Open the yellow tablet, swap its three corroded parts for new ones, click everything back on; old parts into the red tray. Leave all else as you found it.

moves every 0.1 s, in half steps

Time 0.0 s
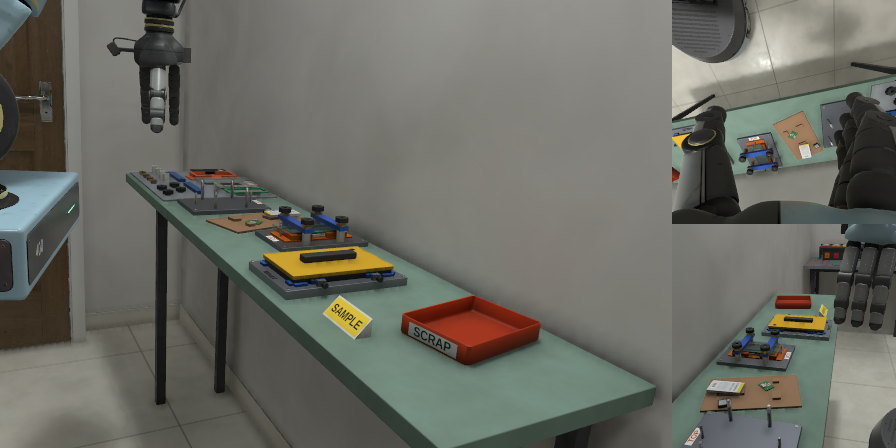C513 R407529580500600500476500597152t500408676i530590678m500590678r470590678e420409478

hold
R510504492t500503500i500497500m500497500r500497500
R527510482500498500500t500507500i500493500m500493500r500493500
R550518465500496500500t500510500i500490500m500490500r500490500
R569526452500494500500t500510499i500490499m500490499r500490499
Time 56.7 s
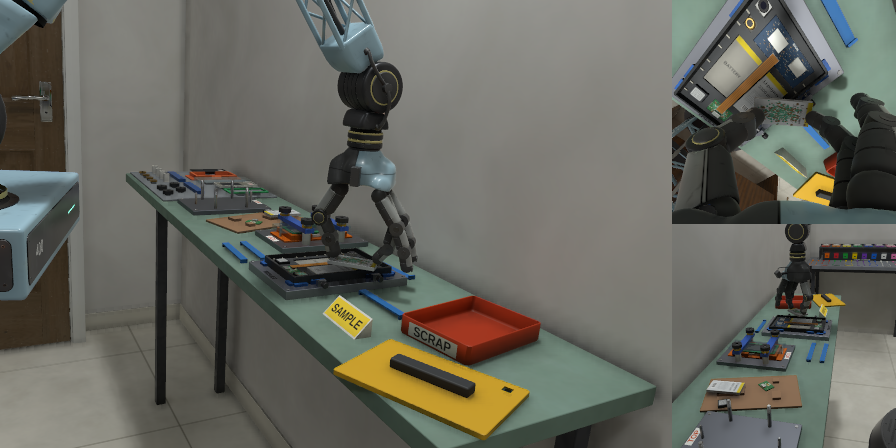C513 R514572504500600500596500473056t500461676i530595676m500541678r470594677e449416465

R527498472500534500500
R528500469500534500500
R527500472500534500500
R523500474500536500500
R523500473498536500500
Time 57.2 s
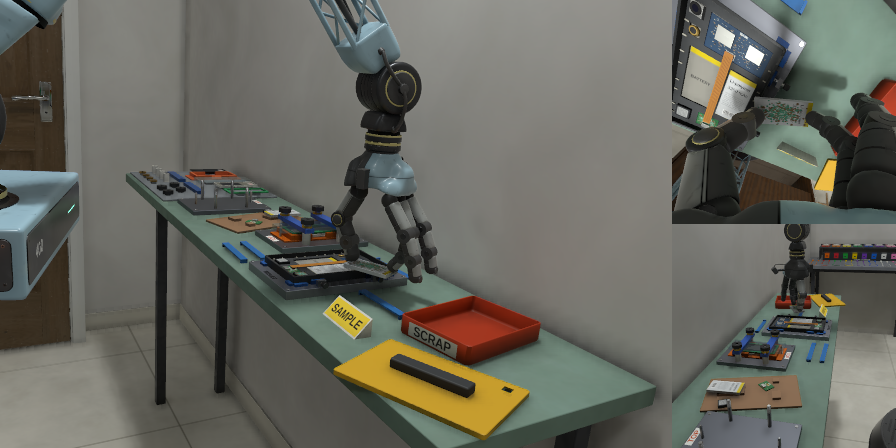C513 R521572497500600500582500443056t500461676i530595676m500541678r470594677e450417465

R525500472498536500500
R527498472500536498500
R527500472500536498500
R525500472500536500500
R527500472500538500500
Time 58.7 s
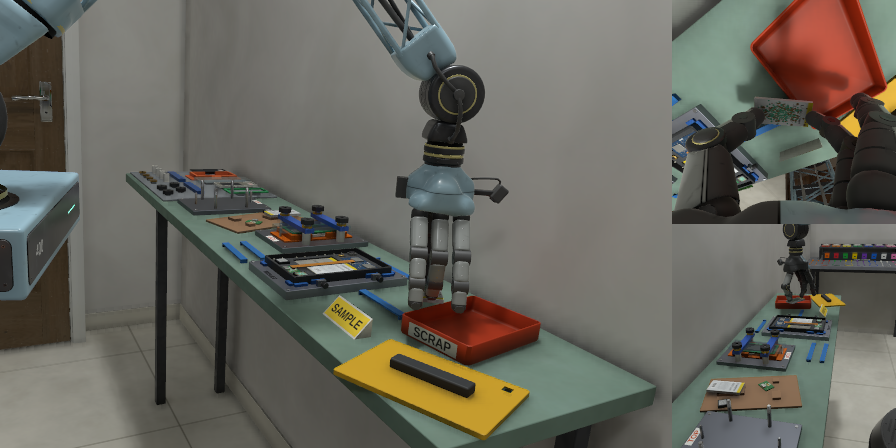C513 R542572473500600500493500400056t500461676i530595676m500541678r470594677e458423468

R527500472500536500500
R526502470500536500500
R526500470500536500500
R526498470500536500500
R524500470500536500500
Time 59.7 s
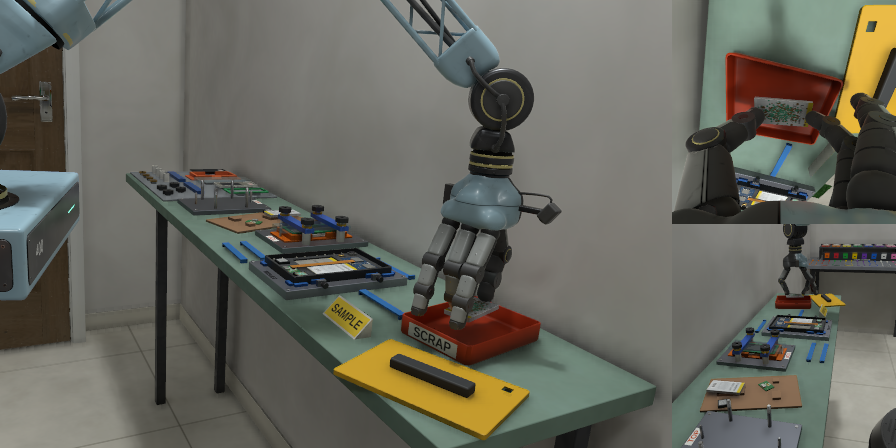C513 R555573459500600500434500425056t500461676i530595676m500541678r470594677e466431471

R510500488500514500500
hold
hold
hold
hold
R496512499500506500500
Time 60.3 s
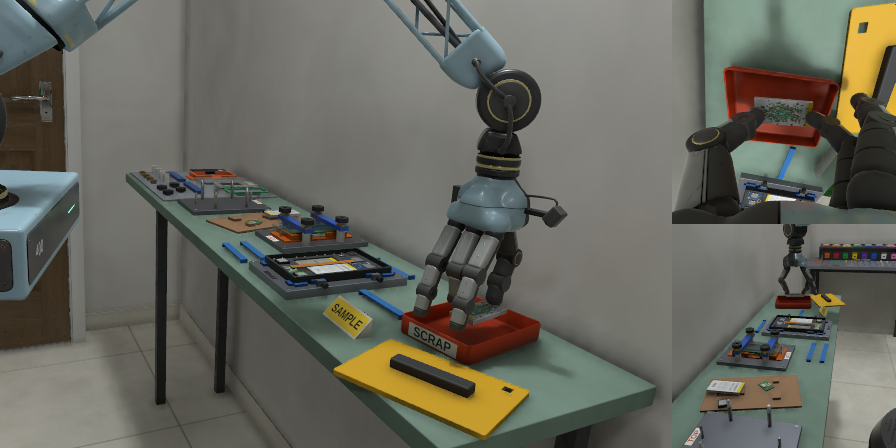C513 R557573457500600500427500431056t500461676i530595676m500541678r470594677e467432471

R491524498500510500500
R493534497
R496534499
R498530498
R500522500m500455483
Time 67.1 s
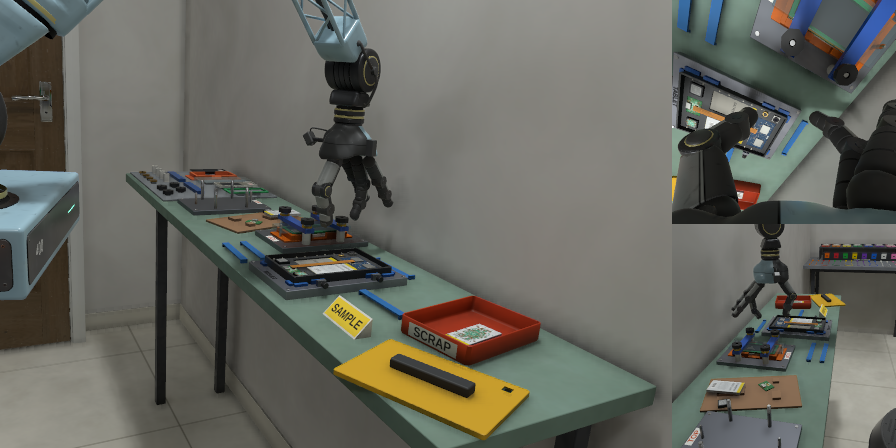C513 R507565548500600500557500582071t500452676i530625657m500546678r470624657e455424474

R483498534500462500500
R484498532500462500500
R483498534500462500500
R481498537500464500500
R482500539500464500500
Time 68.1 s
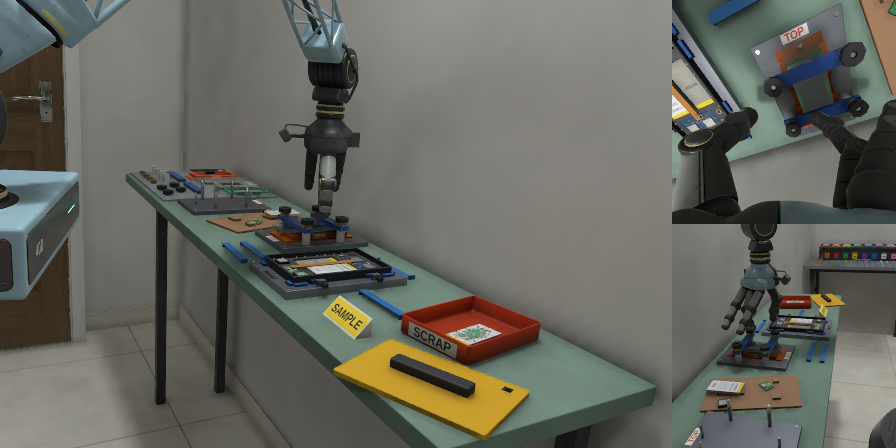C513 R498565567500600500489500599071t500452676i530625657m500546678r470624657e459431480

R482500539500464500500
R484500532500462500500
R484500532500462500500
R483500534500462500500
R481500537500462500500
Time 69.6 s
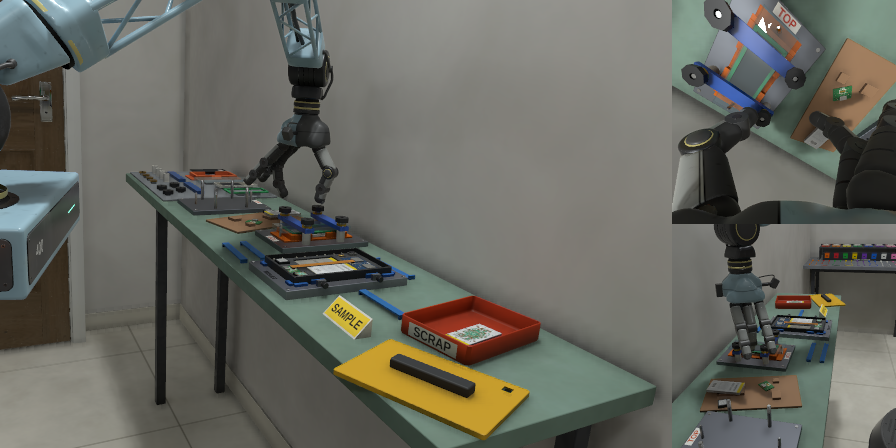C513 R485565595500600500409500542071t500452676i530625657m500546678r470624657e465447494

R484500532500462500500
R485502534500462500500
R482502539500466500500
R485500526500478500500
hold
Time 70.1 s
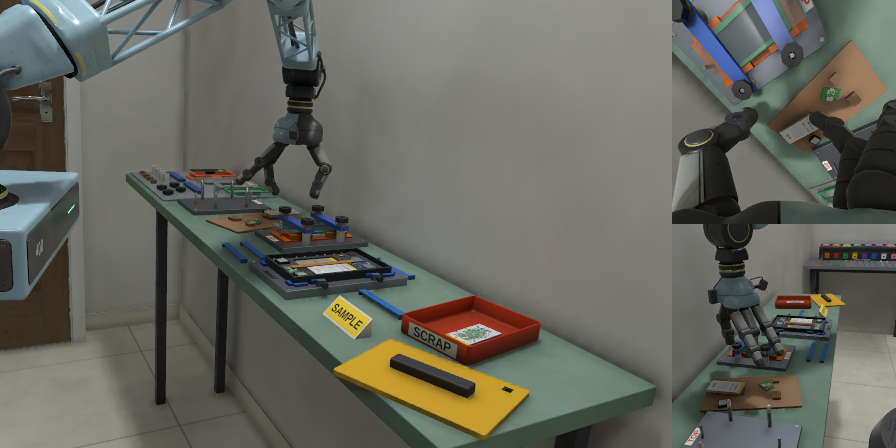C513 R480566605500600500400500510071t500452676i530625657m500546678r470624657e466454499

hold
hold
R493504516500486500500
R486508532500470500500
R481512537500462500500
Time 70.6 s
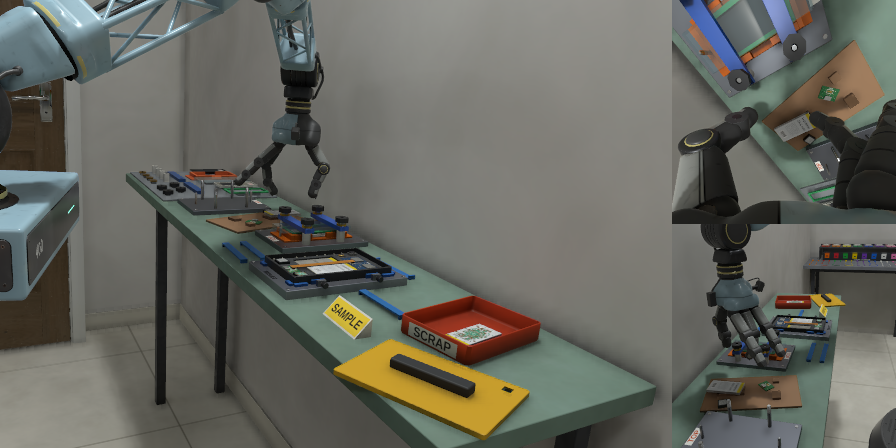C513 R479566608500600500400500499071t500452676i530625657m500546678r470624657e466457502

R483512534502462500500
R483510534502462500500
R483512534500462500500
R481512537500462500500
R481512535500462500500
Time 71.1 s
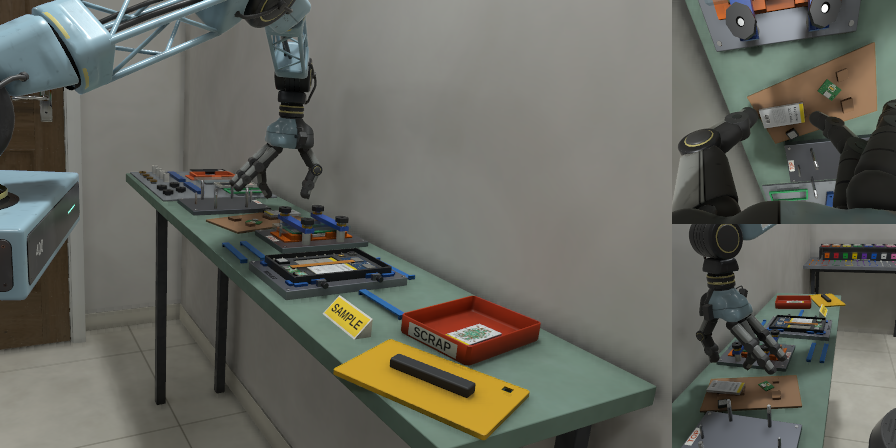C513 R475569618499600500407499464071t500452676i530625657m500546678r470624657e465465509

R484510532500468500500
R487510525502474500500
R493506514502484500500
hold
R500498500
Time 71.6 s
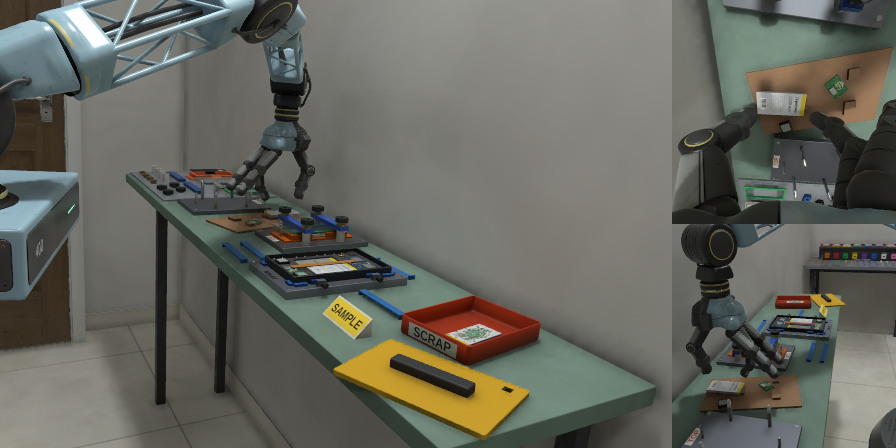C513 R472571624499600500416500446071t500452676i530625657m500546678r470624657e463471513

R500498500
hold
hold
hold
R502514500
R502528502
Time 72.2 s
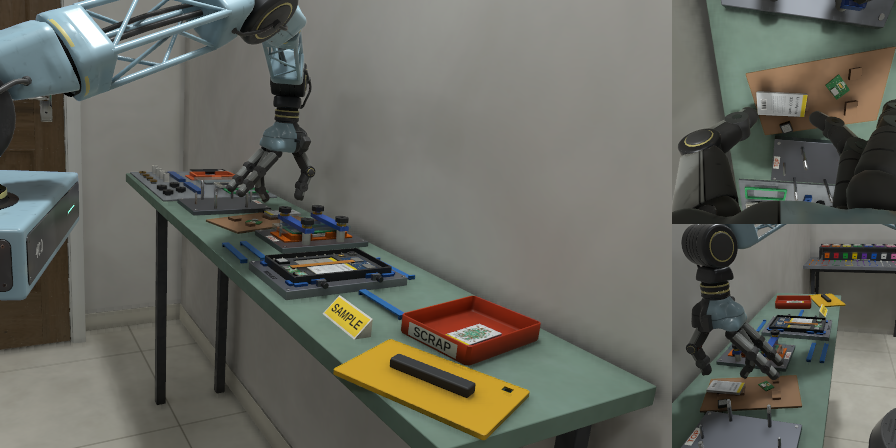C513 R472572624500600500416500446071t500452676i530625657m500546678r470624657e463471514

R502534502500502500500
R500526502
R500520500
R502518500
hold
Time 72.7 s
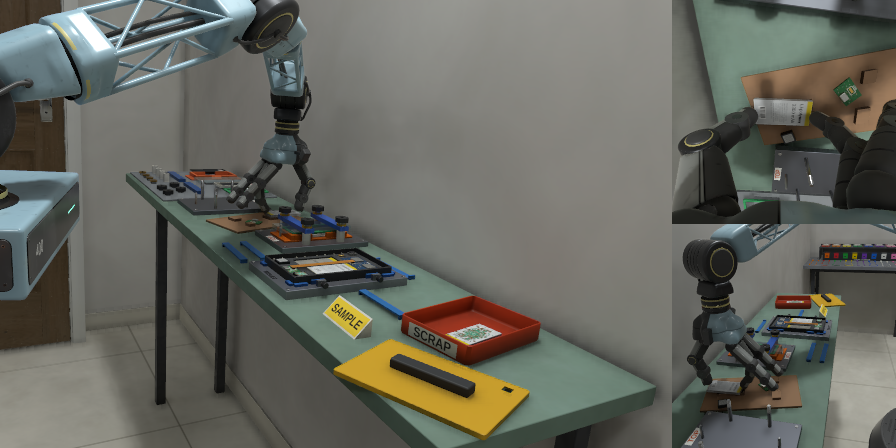C513 R473580624499600500415500447071t500452676i530625657m500546678r470624657e464474515

hold
Rt500502500m500498500
R500500500t500505500m500495500
hold
Rt500505500m500495500
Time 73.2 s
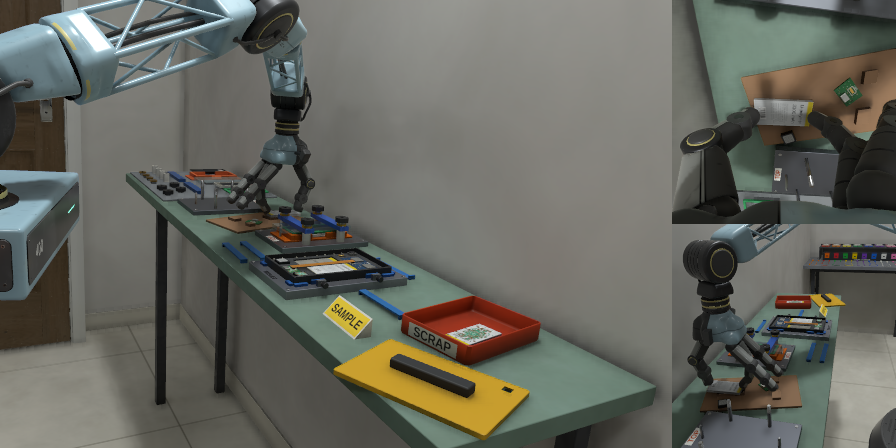C513 R473580624500600500415500447064t500455676i530625657m500543678r470624657e464475515

Rt500505500m500495500
Rt500505500m500495500
Rt500505500m500495500
Rt500505500m500494500
R500502500500500498500t500505500m500500499
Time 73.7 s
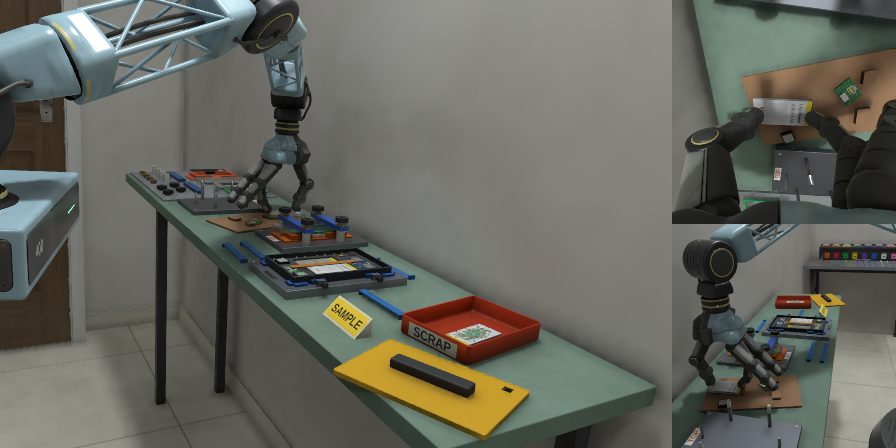C513 R473579624499600500415500447056t500460676i530625657m500540679r470624657e464475515

Rt500506499i500499501m500491498r500499501
Rt500516496i500496504m500474493r500495505
Rt500527492i500493506m500458486r500493506
Rt500530490i500491508m500454483r500492506
Ri500491507r500491507
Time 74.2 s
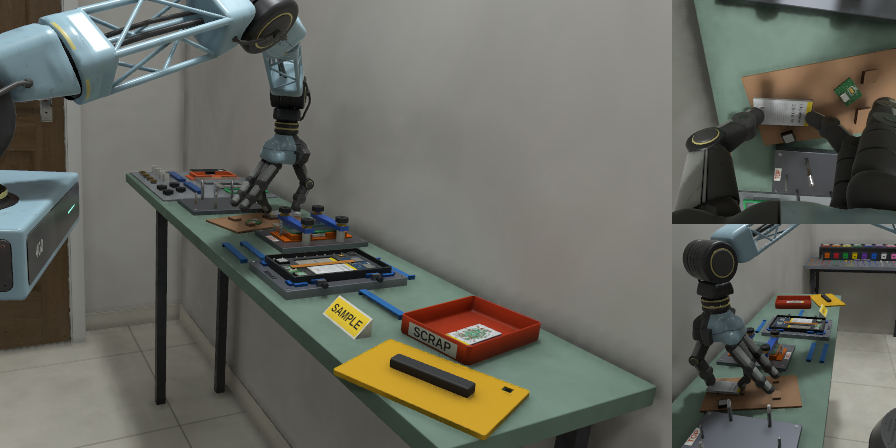C513 R473580624500600500415500447056t500461676i530616665m500540678r470613666e463474515

Ri500493505r500495504
Ri500495504r500497502
Ri500495503
hold
R500500498i500499501r500498501
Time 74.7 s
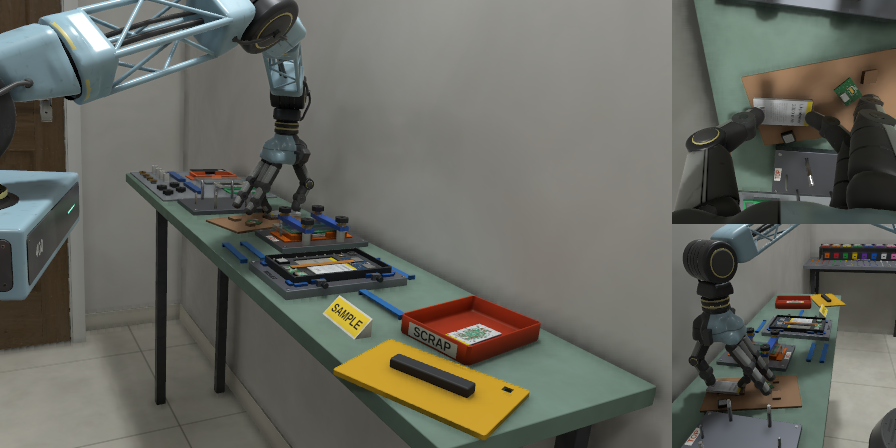C513 R473580624500600500415500447056t500461676i530603673m500540678r470608670e463475515

R500494498
R500486500r500497502
R500476500r500496502
R500474500
R500482500
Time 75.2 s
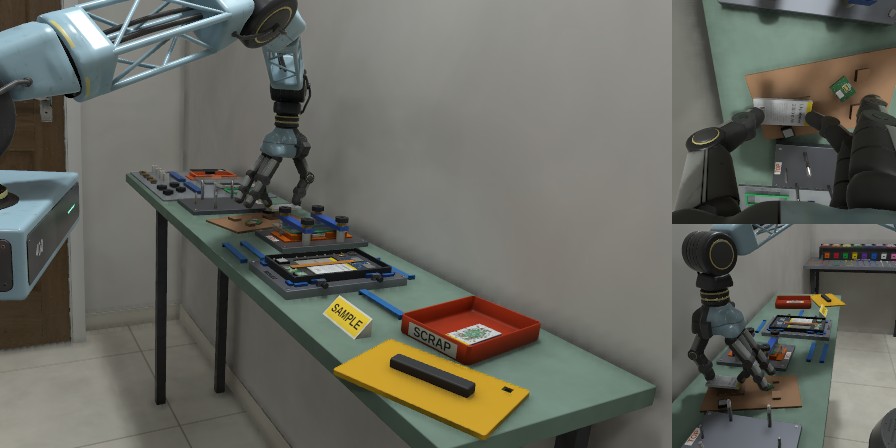C513 R473576624500600500415500447056t500461676i530606672m500540678r470603673e463472515

R500492500r500497502
Rr500496502
hold
hold
R503492487500510500500r500498500
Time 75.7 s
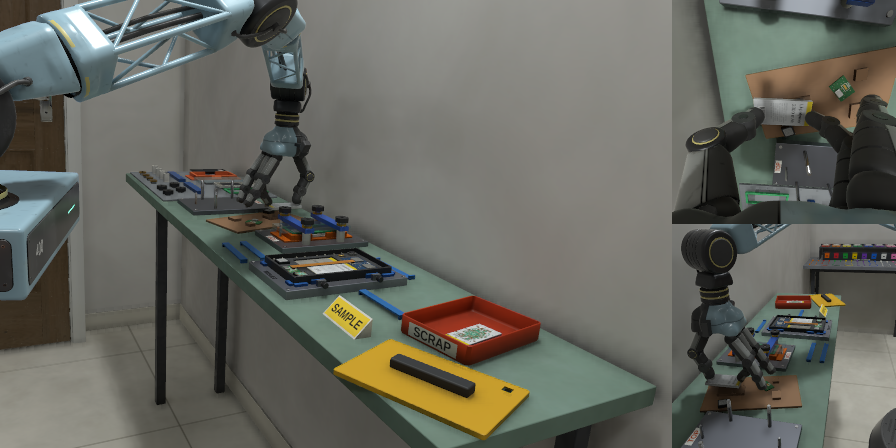C513 R473575624500600500415500447056t500461676i530606672m500540678r470598675e463472514

R507484474500522500500e513478477
R510478463500532500500r500497501e514466468
R511478459500538502500
R509476457500538502500
R513474456500538500500
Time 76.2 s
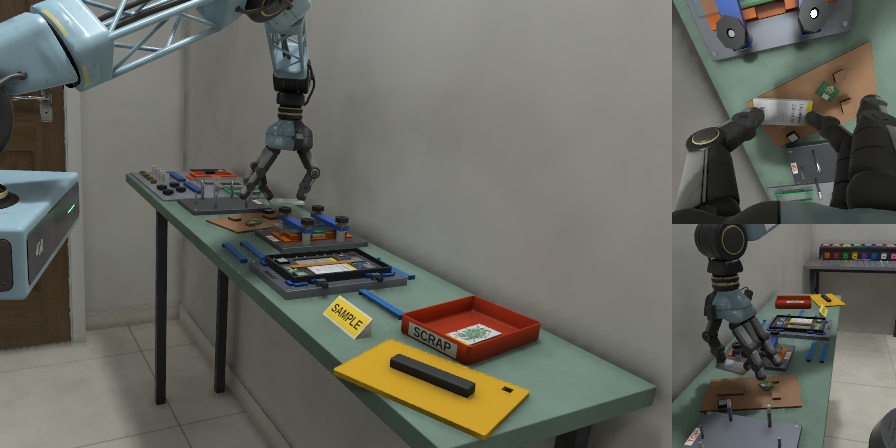C513 R475569614500600501403500476056t500461676i530606671m500540678r470595676e465463507

R511474459498538500500
R511476459498538500500
R511480459498538500500
R511480459500538500500
R509486459500538500500
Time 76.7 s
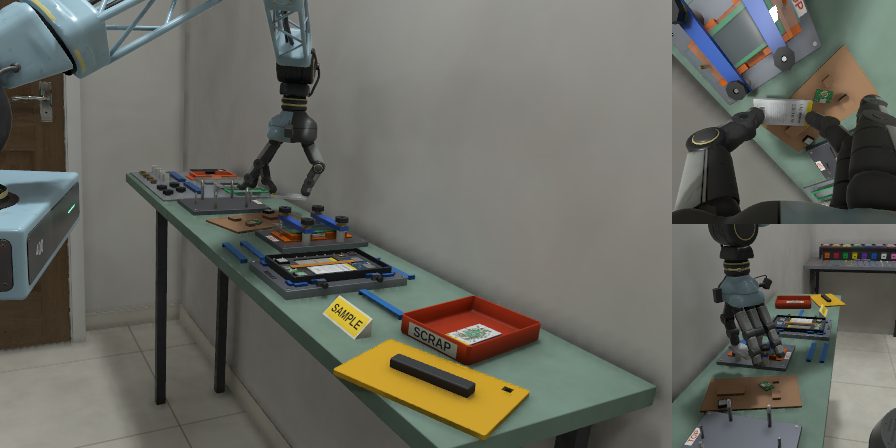C513 R478564604500600500400500508056t500461676i530606671m500540678r470595676e465451498

R513492454500538500500
R513498454498538502500
R511498457498538502500
R513500454498538500500
R513498454500538500500
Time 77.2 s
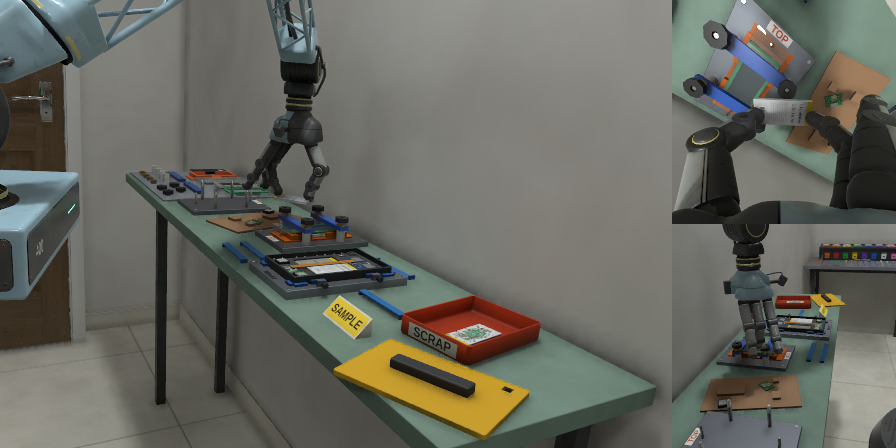C513 R481563591500600500411500546056t500461676i530606671m500540678r470595676e463443491

R511498457500538500500
R512498461500536500500
R510498461500538500500
R511498459500538500500
R509498457498538500500
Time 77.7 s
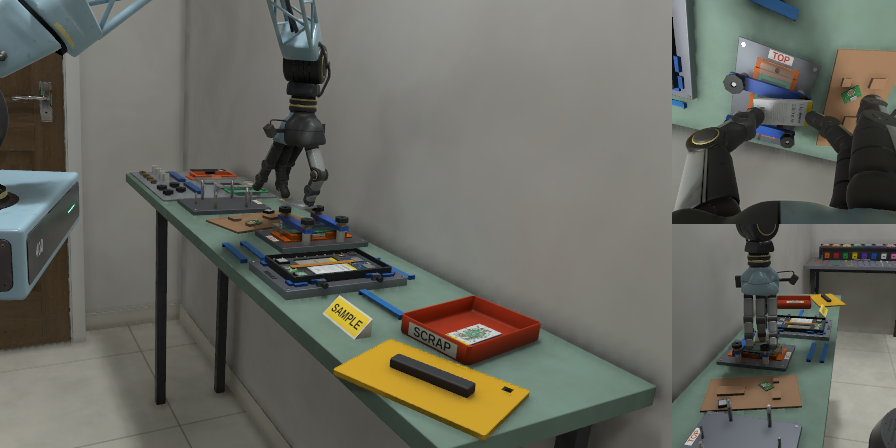C513 R484563580500600500433500574056t500461676i530606671m500540678r470595676e460435485

R511498457498538500500
R511500459500538500500e493478477
R511498457500538500500e493478477
R511498457500538500500e489478480
R511498459498538500500
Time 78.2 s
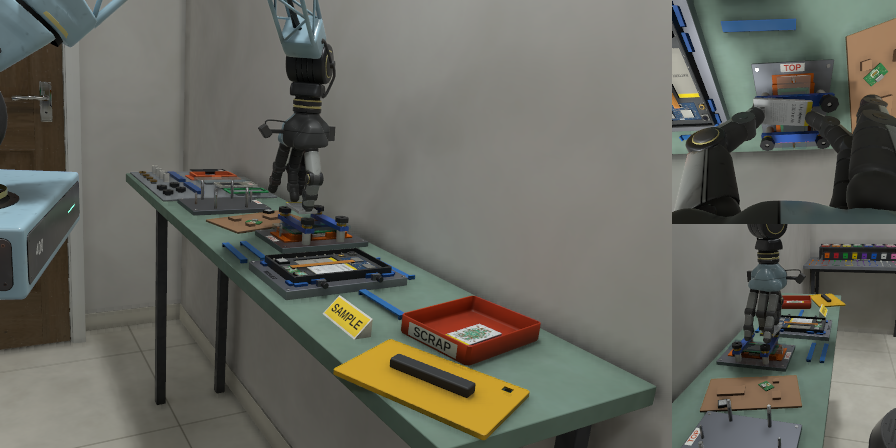C513 R486563570500600500460500592056t500461676i530606671m500540678r470595676e458429479

R511500457498538500500
R511500457500538500500
R511498457500536500500
R509498459500536500500
R511500459500538500500
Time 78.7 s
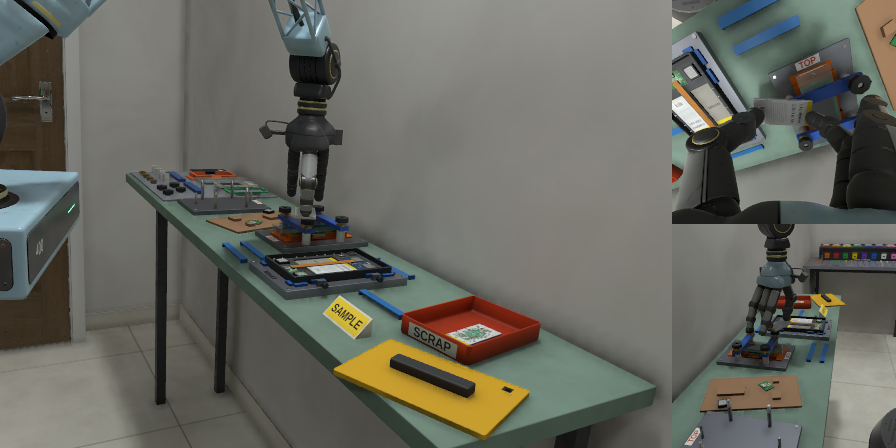C513 R489563557500600500497500600056t500461676i530606671m500540678r470595676e454423475

R511498459500538500500
R513498456498538500500
R511500457498538500500
R511502457500538500500
R511502457500538500500
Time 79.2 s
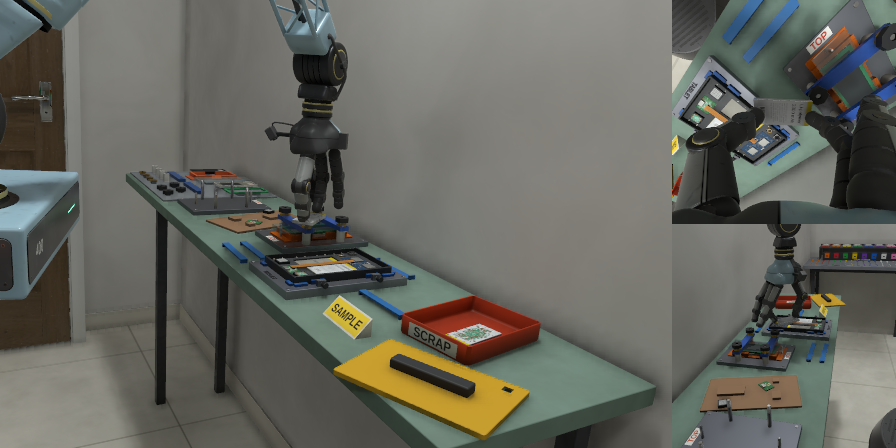C513 R492564546500600500533500594056t500461676i530606671m500540678r470595676e450419471

R511506457500538500500
R511512459500538500500
R511514457500538500500
R511516457500538500500
R511518457498538500500
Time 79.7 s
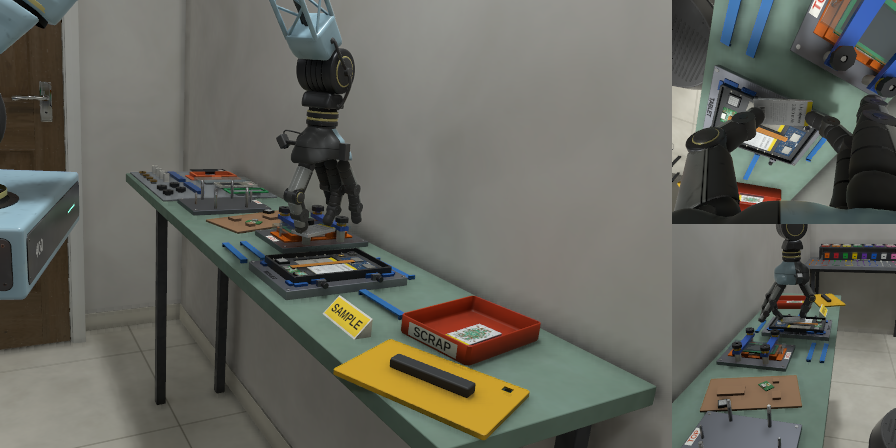C513 R495567535500600500564500577056t500461676i530606671m500540678r470595676e448416468

R511520459498538500500
R510520461500538498500
R509518465500536498500
R507518466500532500500
R509520467500526500500
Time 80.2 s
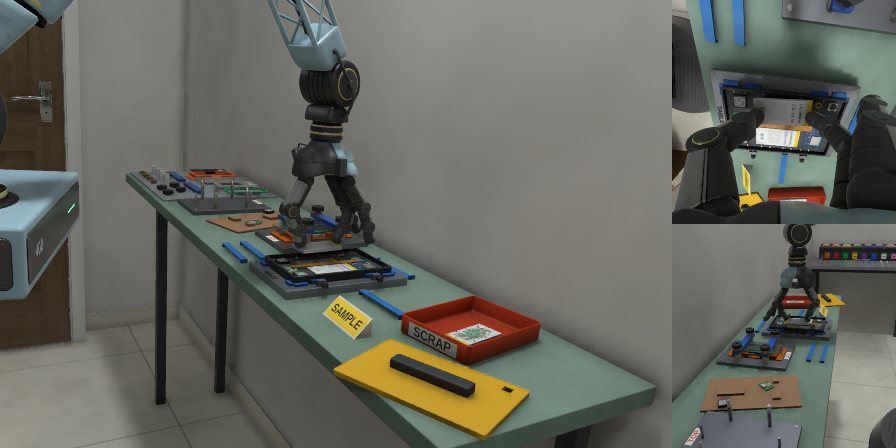C513 R497572526500600500584500554056t500461676i530606671m500540678r470595676e447416468

R505512478500514500500
R500504492
hold
hold
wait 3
R502508502
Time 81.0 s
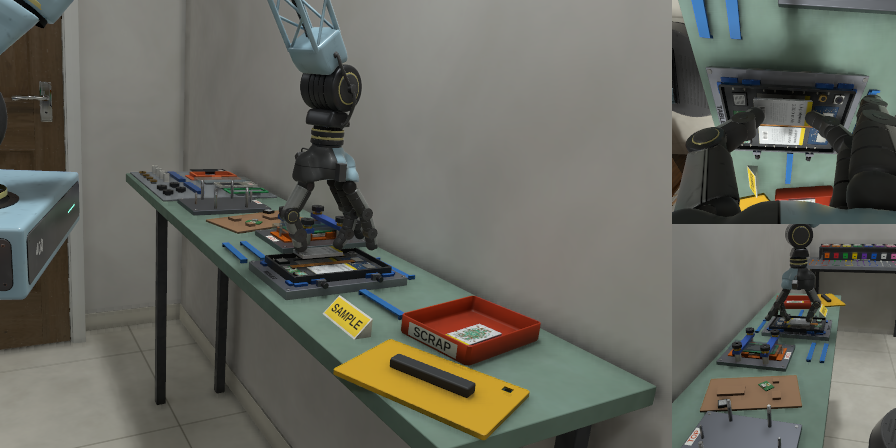C513 R498574523500600500587500549056t500461676i530606671m500540678r470595676e448416468

R502518502
R500520500
R500516500
R500516500
R500518500
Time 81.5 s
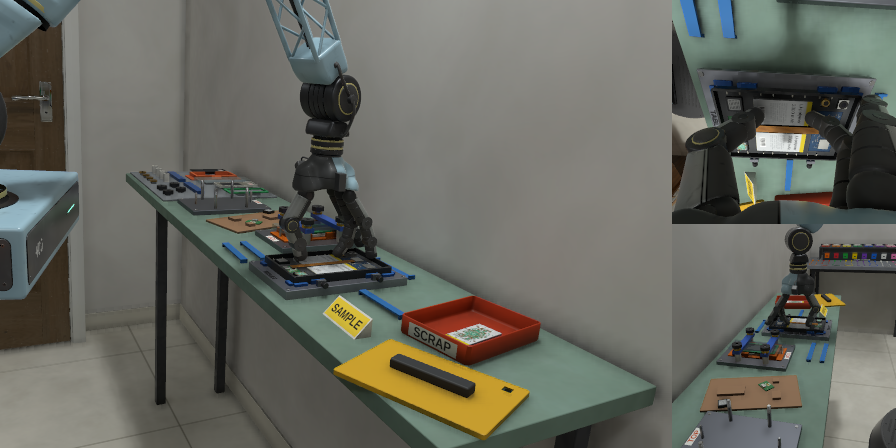C513 R498578523500600500587500549056t500461676i530606671m500540678r470595676e450419470

R500516500
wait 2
R500508500t500527492i500504497m500458485r500502499
R500502500t500514496i500510493m500475493r500510495
Rt500499499i500517487m500496499r500519490
R500498500t500493500m500504500r500526484
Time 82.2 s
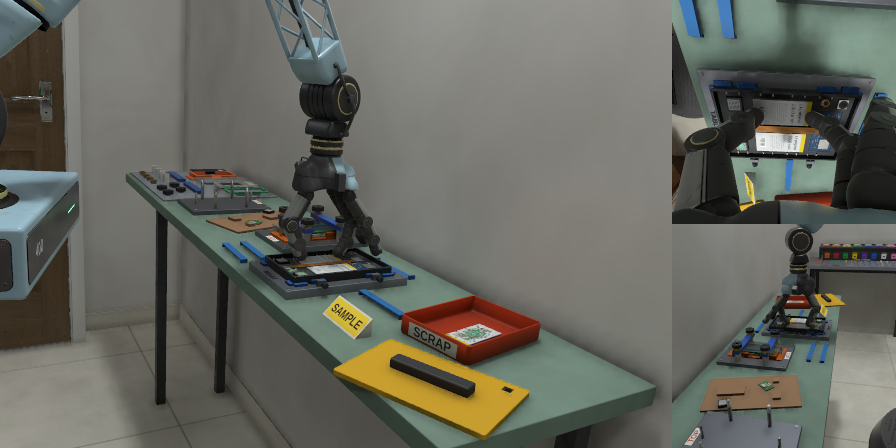C513 R498578523500600500587500549056t500460675i530618663m500540678r470610669e449418470

R500484500t500492500m500505500r500520485
R500470498500498500500t500501500i500505496m500501500
R498472492500488500500t500508500m500499500r500505495
R495484487500476500500t500512500m500499500
R496494482500468500500t500512500m500501500
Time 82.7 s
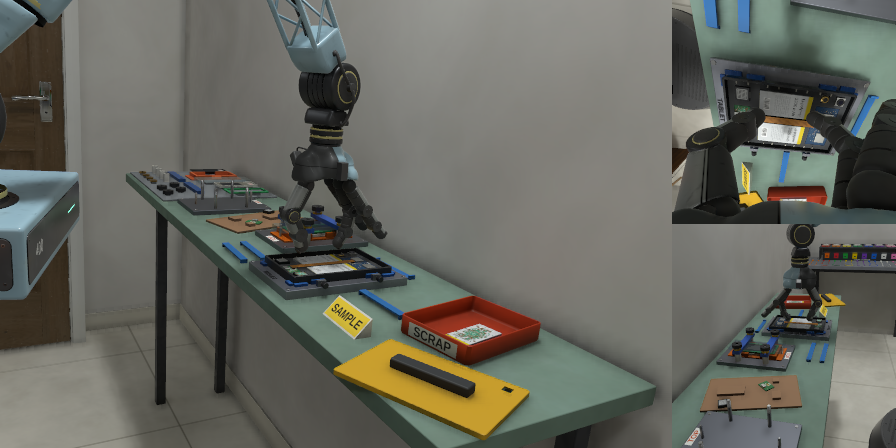C513 R497573521500600500581500559055t500464676i530623659m500542678r470620661e448416467

R496498480500464500500t500512500m500501500
R494500481500464502500t500512500
R494500481500464500500t500512500
R494500481500464500500t500503499m500492499r500505496
R494500481500464500500t500512495i500498501m500474494r500502498
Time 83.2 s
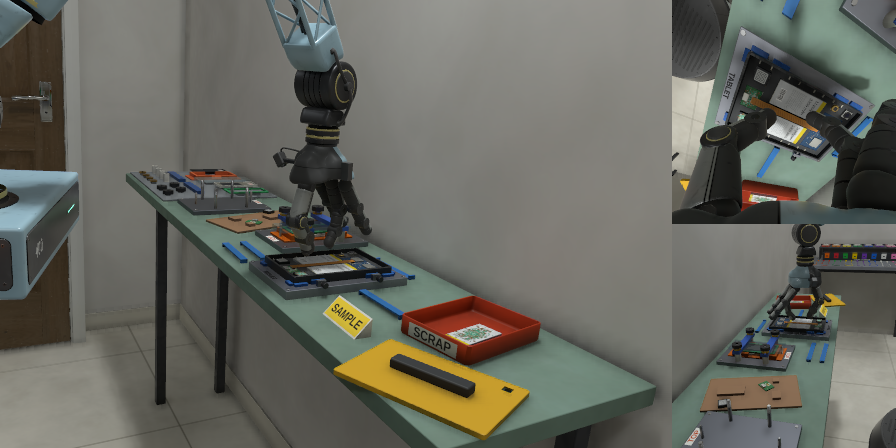C513 R496573517500600500559499581040t500478676i530623659m500541678r470620661e449414461

R496500480498464500500t500502500i500502498m500498500r500505496
R494500481498464500500t500502502m500503502
R494500481500464500500m500505503
R494500481500464502500t500501501m500495501
R496500480500464500500t500502500m500491500
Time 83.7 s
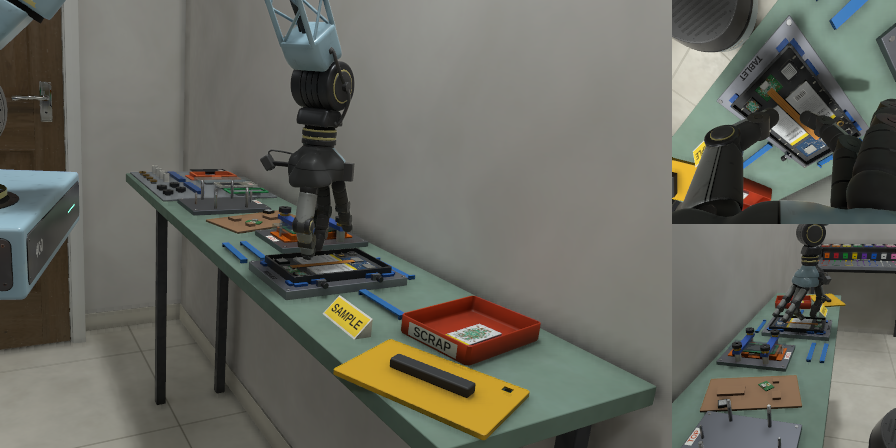C513 R494573512500600500529500596028t500481676i530622660m500532678r470623659e450413455

R496500482500464500500m500489500
R494500481500464500500m500489500
R494500481500464500500m500489500
R494500481500464500500t500511496i500501499m500484494r500499500
R496500480500464500500t500500501i500503497m500499500r500502498
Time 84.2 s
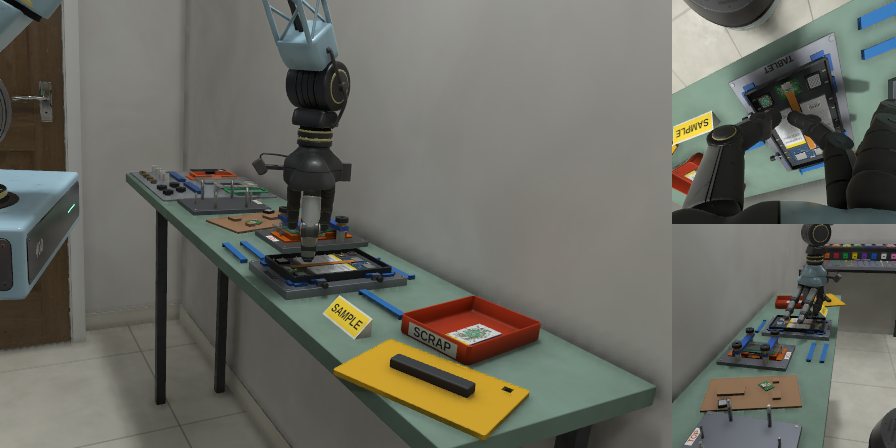C513 R493573507500600500492500600002t500487674i530621660m500512676r470620661e452413449

R496500480500464500500t500499500i500503497m500501500
R494500481500464500500t500495501i500505496m500503502r500503497
R494500483498464500500m500500501r500505496
R494500481498466500500i500502498
R494500483500470500500
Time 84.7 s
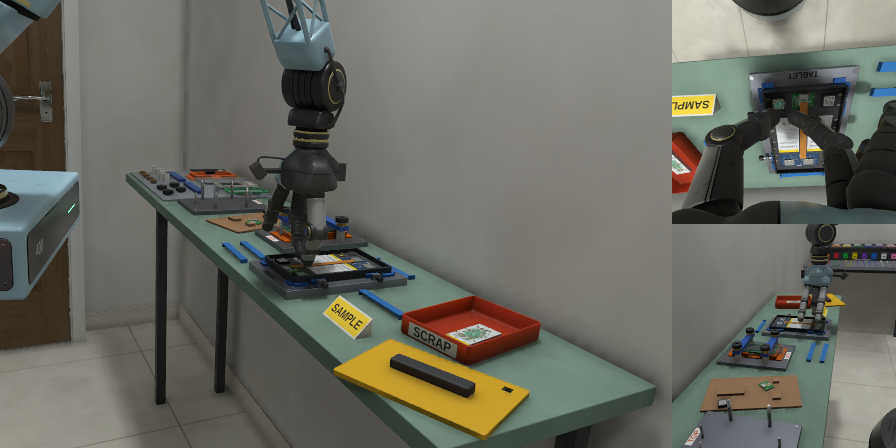C513 R491573502500600500462500593009t500483675i530625657m500515678r470622659e453412444

R497500486500474500500
R499500494500484502500
R500500498
hold
hold
